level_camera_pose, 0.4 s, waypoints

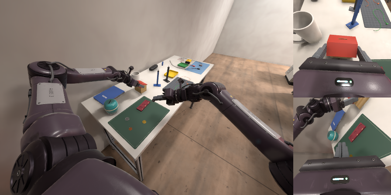R 53 377 431, -79 48 39, 60 73 32, 1. L -65 453 700, 54 65 54, 71 0 -71, 93. Camera 522, 0 65 76, 100 0 0
R513594358421548539560573532001 L484613425554565554571500429093

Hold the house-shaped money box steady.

R516590361426551544566568532000 L484604425554565554571501429083
